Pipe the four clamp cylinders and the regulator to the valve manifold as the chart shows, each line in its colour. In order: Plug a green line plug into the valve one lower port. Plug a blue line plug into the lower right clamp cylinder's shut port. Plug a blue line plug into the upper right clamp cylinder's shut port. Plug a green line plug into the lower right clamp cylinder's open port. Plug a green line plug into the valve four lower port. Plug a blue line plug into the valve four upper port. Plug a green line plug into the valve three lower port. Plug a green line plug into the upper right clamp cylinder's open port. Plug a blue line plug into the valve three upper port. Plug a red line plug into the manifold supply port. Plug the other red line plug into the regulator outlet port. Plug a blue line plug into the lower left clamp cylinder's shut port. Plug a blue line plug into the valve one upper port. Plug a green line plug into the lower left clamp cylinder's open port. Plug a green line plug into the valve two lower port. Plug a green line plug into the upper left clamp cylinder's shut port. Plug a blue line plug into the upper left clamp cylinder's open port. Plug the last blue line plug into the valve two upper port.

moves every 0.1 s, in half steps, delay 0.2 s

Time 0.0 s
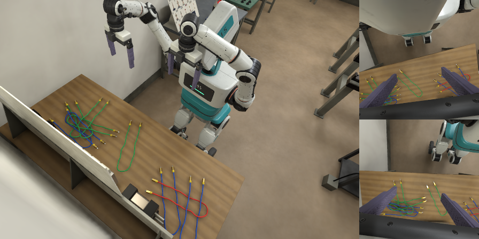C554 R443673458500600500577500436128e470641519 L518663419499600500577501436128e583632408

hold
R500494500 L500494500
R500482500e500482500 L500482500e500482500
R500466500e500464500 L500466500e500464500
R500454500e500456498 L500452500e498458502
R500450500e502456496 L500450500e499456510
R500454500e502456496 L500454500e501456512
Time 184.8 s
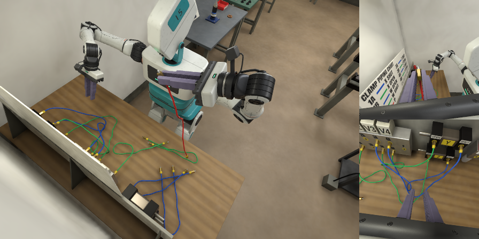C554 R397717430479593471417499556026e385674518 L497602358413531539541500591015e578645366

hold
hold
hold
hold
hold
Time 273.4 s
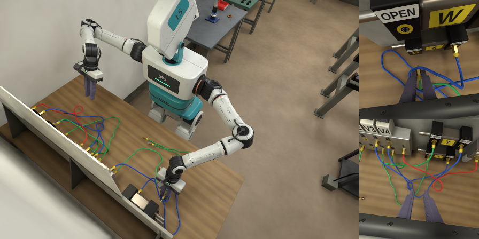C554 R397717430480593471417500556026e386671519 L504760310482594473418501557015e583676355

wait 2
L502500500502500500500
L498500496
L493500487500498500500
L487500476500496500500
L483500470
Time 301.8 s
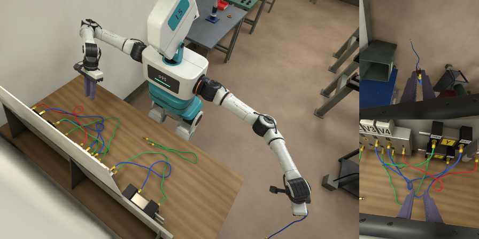C554 R397717430480594471417500556026e386671519 L656732297546588493516500599013e616684376

hold
hold
hold
hold
hold
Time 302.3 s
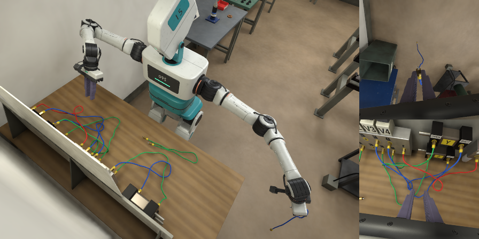C554 R397717430480594471417500556026e386671519 L656732297546588493516500599013e616684376

hold
hold
hold
hold
hold
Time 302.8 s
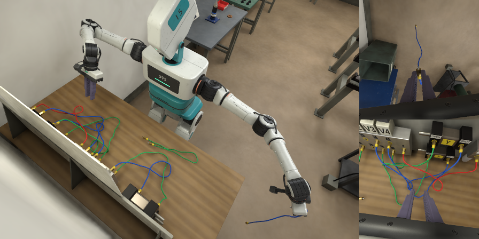C554 R397717430480594471417500556026e386671519 L656732297546588493516500599013e616684376

hold
hold
hold
hold
hold
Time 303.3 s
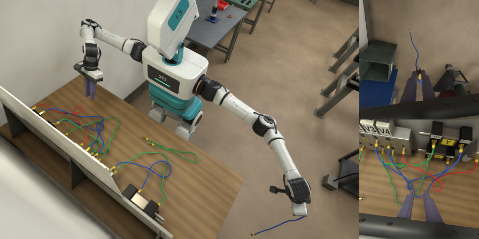C554 R397717430480594471417500556026e386671519 L656732297546588493516500599013e616684376

hold
L494496503500496502500
L487492505501490506500
L477488507502480514500
L466482512502472520500
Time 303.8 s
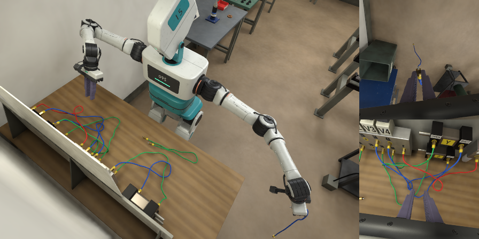C554 R397717430480593471417500556026e386671519 L655732297545589494513500599013e615683375

L458478515499466522500
L452474517497462526500
L450472514497460528500
L450472514495460528500
L448472512493460527500
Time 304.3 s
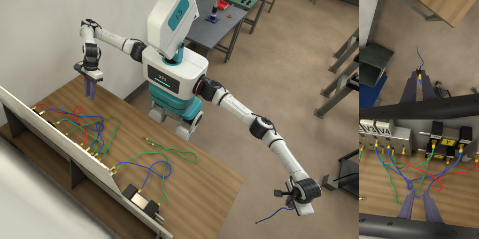C554 R397717430480593471417500556026e386671519 L644726301525597504483501599013e607678368

L450470510489462529500
L449464504486468531500
L448454494484474532500
L445442484480480534500
L444432476478486536500
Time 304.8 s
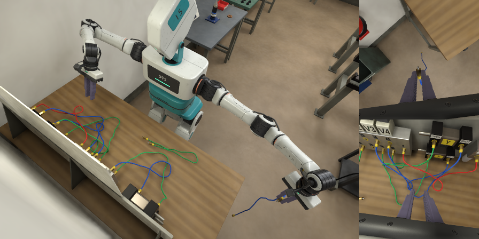C554 R397717430480594471417500556026e386671519 L631718303499600499453501588013e610677371

L447426470476492537500
L445424468474494537500
L447422470474494535500
L450420476476494534500
L453416487477494530500
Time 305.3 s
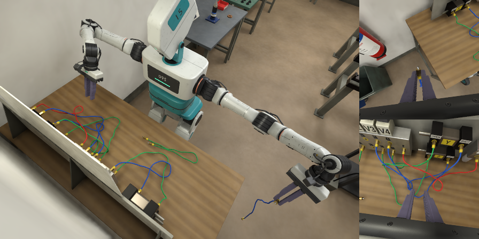C554 R397717430480594471417500556026e386671519 L615697295464590474441500581013e611673373

L456414497479496526500
L459414505481498524500
L459414509483498524500
L460414512483496522500
L460414512483496522500
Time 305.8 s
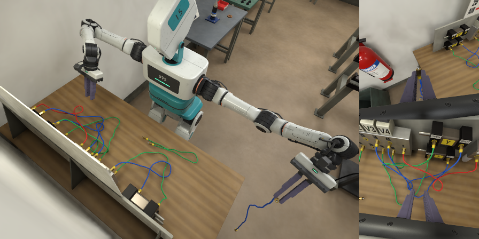C554 R397717430480594471417500556026e386671519 L603673294445570455437501578013e614674376

L460412512481498522500
L460412514482498520500
L462412514484496520500
L464414514484496520500e507496509
L463416520486492517500
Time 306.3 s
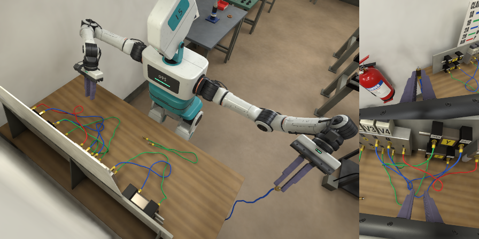C554 R397717430480594471417500556026e386671519 L593652297435552444435500576013e616675377

L465420526489488511500
L466424530493486505500
L466428534496482504500
L467428539498480502500
L469428541500480502500
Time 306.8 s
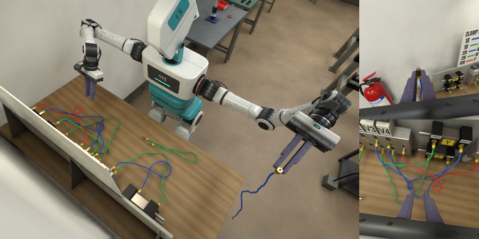C554 R397717430480594471417500556026e386671519 L582627304437537432427500568013e615671377

L469430541498480502500
L469430539496480502500
L472436535496484502500
L477444530496488504500
L484460518496492504500
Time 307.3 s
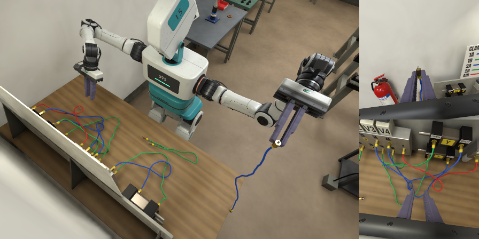C554 R397717430480594471417500556026e386671519 L574609314449535421416500554013e609661375

L491474511496496502500
L495488506
hold
hold
hold
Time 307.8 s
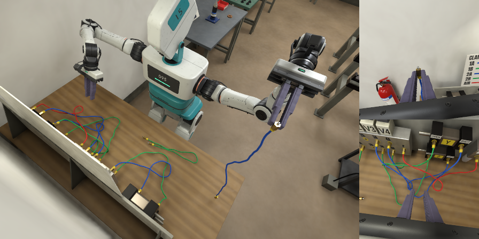C554 R397717430480594471417500556026e386671519 L570600319454531417412500548013e605654375

hold
hold
hold
hold
hold
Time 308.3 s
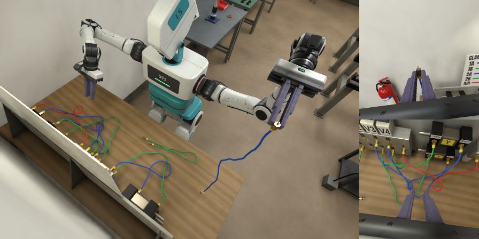C554 R397717430480594471417500556026e386671519 L570600319454531417413500548013e605654375

hold
hold
hold
hold
hold
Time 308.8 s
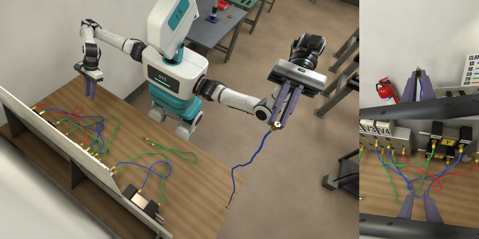C554 R397717430480594471417500556026e386671519 L570600319454531417412500548013e605654375

hold
hold
hold
hold
hold
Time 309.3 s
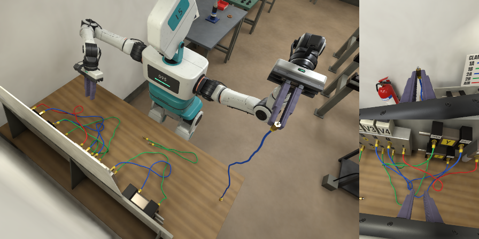C554 R397717430480594471417500556026e386671519 L570600319454531417412500548013e605654375

hold
hold
hold
hold
hold
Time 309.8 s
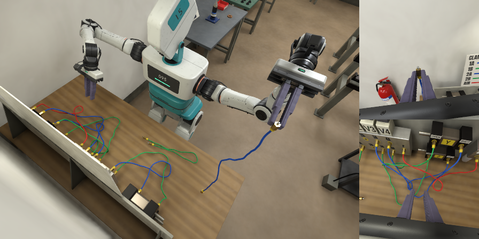C554 R397717430480594471417500556026e386671519 L570600319454531417412500548013e605654375

hold
hold
hold
hold
hold
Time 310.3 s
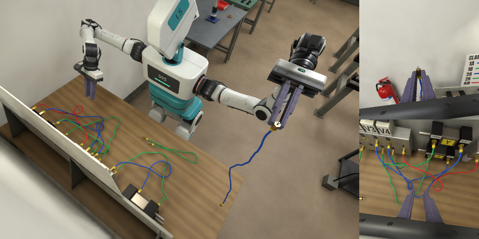C554 R397717430480594471417500556026e386671519 L570600319454531417412500548013e605654375

hold
hold
hold
hold
hold
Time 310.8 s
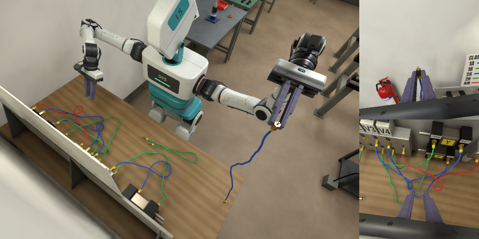C554 R397717430480594471417500556026e386671519 L570600319454531417412500548013e605654375

hold
hold
hold
hold
hold
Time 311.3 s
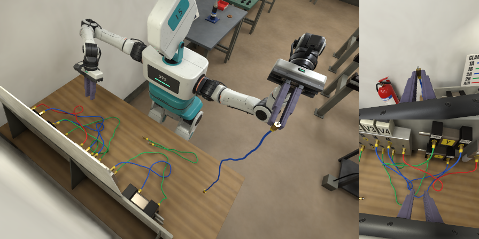C554 R397717430480594471417500556026e386671519 L570600319454531417413500548013e605654375

hold
hold
hold
hold
hold
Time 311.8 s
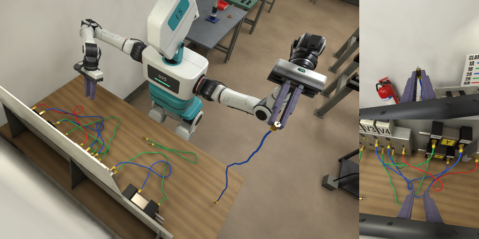C554 R397717430480594471417500556026e386671519 L570600319454531417412500548013e605654375

hold
hold
hold
hold
hold
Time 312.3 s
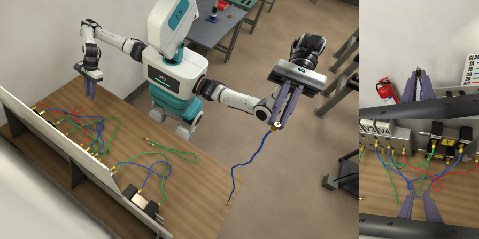C554 R397717430480594471417500556026e386671519 L570600319454531417412500548013e605654375

hold
hold
hold
hold
hold
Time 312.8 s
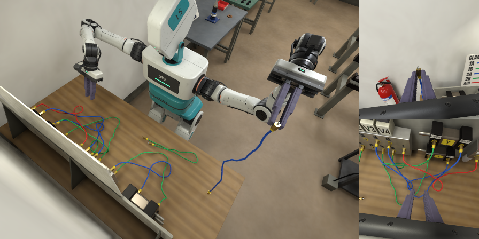C554 R397717430480594471417500556026e386671519 L570600319454531417412500548013e605654375

hold
hold
hold
hold
hold
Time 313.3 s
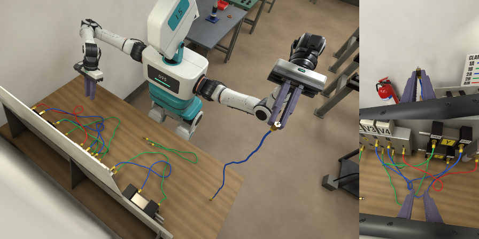C554 R397717430480594471417500556026e386671519 L570600319454531417412500548013e605654375

hold
hold
hold
hold
hold
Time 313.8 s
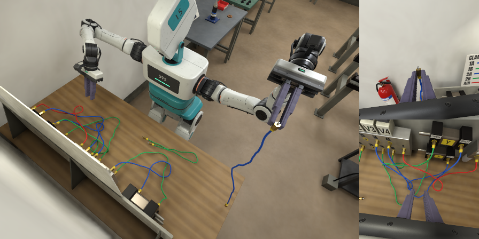C554 R397717430480594471417500556026e386671519 L570600319454531417412500548013e605654375

hold
hold
hold
hold
hold
